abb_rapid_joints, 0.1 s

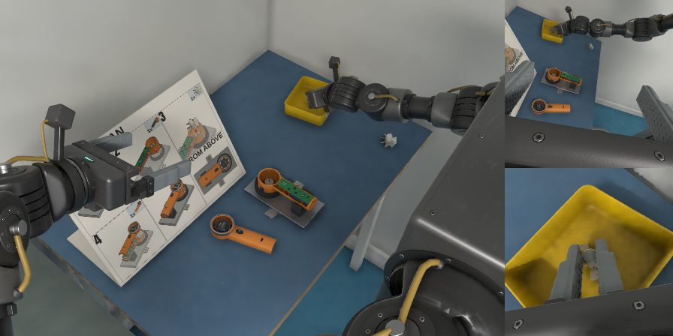R joints 13 33 -22 70 7 -41 -128, 603 -527 37, 65 -39 -65, -51 -86 0, 16. L joints 64 49 -42 107 -65 33 -107, 494 155 480, -7 -92 -38, -99 0 17, 110. Torso joints 896. Camera 94 457 1030, 38 -51 -77, -80 -60 0
T_ROB_R: MoveAbsJ [13.2,32.7,-21.9,70.2,7.0,-40.5,-127.8], vmax, fine, tool0;
T_ROB_R: g_MoveTo 15.6;
T_ROB_L: MoveAbsJ [64.3,49.0,-41.9,107.0,-65.1,33.2,-106.6], vmax, fine, tool0;
T_ROB_L: g_MoveTo 110.0;
Set_torso [896.5];

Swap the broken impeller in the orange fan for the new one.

T_ROB_R: MoveAbsJ [13.3,32.7,-21.9,70.1,6.9,-40.5,-127.8], vmax, fine, tool0;
T_ROB_R: g_MoveTo 37.2;
